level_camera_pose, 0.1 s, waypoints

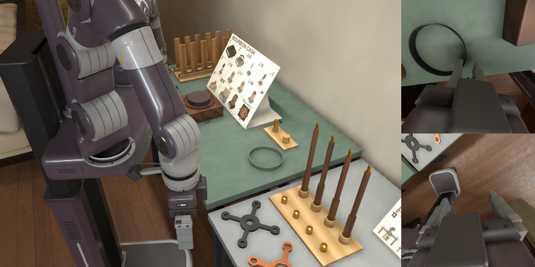R -52 574 459, 0 100 0, 4 0 -100, 94. L -216 853 1482, 0 100 -1, 4 -1 -100, 26. Base. Camera 1684, -2 60 80, 100 4 0
R487644365500600500504500400094 L446713620500600499504499400026 B500500500

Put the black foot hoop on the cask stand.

L446718622500600500504500400026
